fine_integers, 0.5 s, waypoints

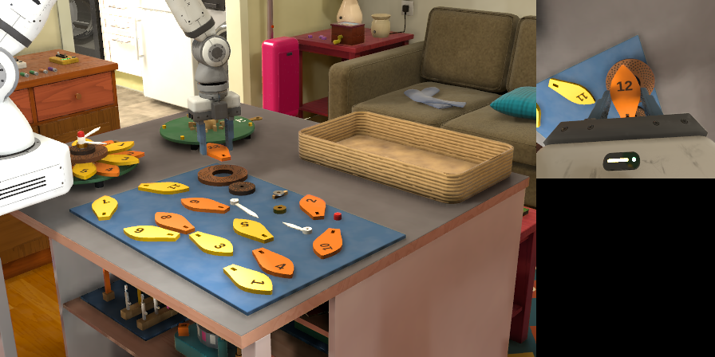R 490 -177 82, 0 0 -100, 92 -38 0, 52. Base. Camera -588 -1378 625, 67 65 -36, 69 -73 -2
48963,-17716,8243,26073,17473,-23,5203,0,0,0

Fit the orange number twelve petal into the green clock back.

51383,-15821,12464,27043,15926,-18,4231,13,2,-3
